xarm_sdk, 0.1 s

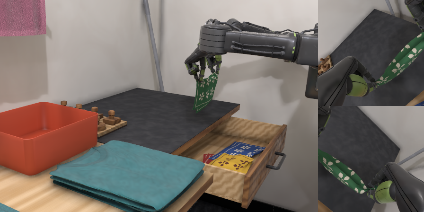R 564 -162 926, -19 0 -98, 95 23 -19, 0, tips 9 40 124, 16 53 126, 6 45 63, -10 43 56, -22 41 51. L 543 34 925, -19 -1 -98, -98 9 19, 0, tips 16 -41 125, 16 -55 126, 7 -45 63, -10 -43 56, -22 -42 51. Base. Camera -120 1291 1201, 55 -79 -27, -82 -57 2
right.set_servo_cartesian([563.9, -162.1, 925.9, -169.2, -2.5, 103.2])
right.set_gripper_position(0)
right.move_thumb(8.6, 39.9, 124.3)
right.move_index(16.3, 53.1, 126.1)
right.move_middle(6.3, 44.7, 63.0)
right.move_ring(-10.0, 42.8, 56.1)
right.move_little(-21.6, 41.4, 50.9)
left.set_servo_cartesian([542.8, 34.2, 925.2, 169.0, -1.8, -95.2])
left.set_gripper_position(0)
left.move_thumb(16.0, -40.7, 125.0)
left.move_index(16.1, -54.7, 126.1)
left.move_middle(6.7, -44.8, 63.1)
left.move_ring(-10.4, -42.9, 55.7)
left.move_little(-21.9, -41.6, 51.0)
base.move(0.0, 0.0, 0.0)

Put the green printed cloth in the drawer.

right.set_servo_cartesian([535.7, -148.3, 926.8, -168.0, -2.5, 103.7])
right.set_gripper_position(2)
right.move_thumb(16.7, 59.8, 117.1)
right.move_index(20.3, 33.4, 118.3)
right.move_middle(6.3, 44.5, 63.1)
right.move_ring(-10.1, 43.1, 55.9)
right.move_little(-20.9, 40.6, 51.6)
left.set_servo_cartesian([516.0, 47.9, 926.2, 167.8, -2.1, -95.2])
left.set_gripper_position(5)
left.move_thumb(17.0, -60.8, 116.9)
left.move_index(20.0, -35.0, 118.0)
left.move_middle(6.6, -44.5, 63.1)
left.move_ring(-10.6, -43.2, 55.2)
left.move_little(-21.3, -40.8, 51.3)
base.move(0.0, 0.1, 0.0)
